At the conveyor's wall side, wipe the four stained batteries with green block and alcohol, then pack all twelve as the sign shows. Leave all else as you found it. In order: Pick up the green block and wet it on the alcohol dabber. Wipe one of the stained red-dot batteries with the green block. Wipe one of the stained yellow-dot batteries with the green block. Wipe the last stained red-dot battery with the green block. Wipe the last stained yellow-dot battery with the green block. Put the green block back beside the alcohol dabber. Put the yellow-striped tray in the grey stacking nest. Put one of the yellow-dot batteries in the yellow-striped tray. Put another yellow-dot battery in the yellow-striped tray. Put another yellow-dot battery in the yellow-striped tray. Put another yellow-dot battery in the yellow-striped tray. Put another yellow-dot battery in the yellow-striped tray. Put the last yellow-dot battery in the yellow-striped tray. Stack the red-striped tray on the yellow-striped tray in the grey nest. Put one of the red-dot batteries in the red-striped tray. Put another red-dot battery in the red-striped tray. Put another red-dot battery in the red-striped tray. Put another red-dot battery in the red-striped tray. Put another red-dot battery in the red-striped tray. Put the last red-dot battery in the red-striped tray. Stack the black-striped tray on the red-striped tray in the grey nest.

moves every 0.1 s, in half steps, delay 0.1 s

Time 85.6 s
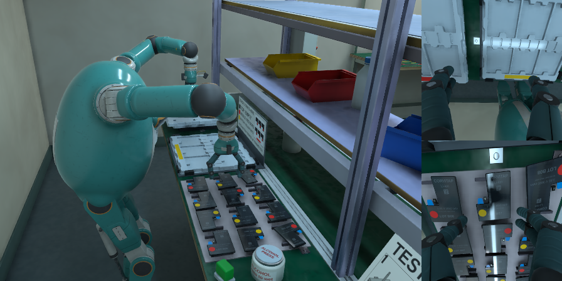C524 R516668541500600500597500526086t500448646i512551647m488551647e501576474 L479632651501600496523495403126t500575645i512426647m488426647e427577708

L463488566506500504500
L478492543
L491496521503500501500
hold
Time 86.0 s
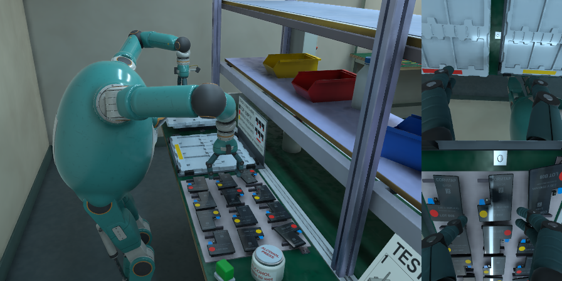C524 R516668541500600500596500528086t500448646i512551647m488551647e501576474 L470629666500600499523499403126t500575645i512426647m488426647e409572710

L500500500
hold
hold
R506514498
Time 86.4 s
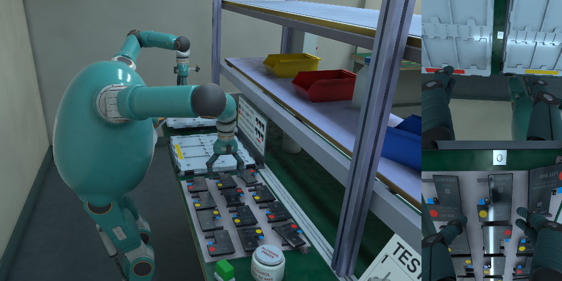C524 R516668541500600500596500528086t500448646i512551647m488551647e501576474 L470629667500600500523500403126t500575645i512426647m488426647e408572710

R510526494499498498500
R509532495
R506530498502498499500
R502528499
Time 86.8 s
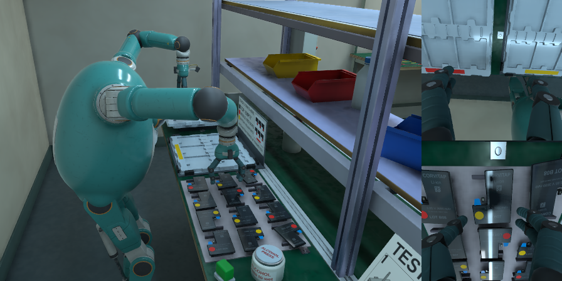C524 R517673540501600500596499529086t500448646i512551647m488551647e502579475 L470629667500600500523500403126t500575645i512426647m488426647e408572710

R500524500
R500514500
hold
hold
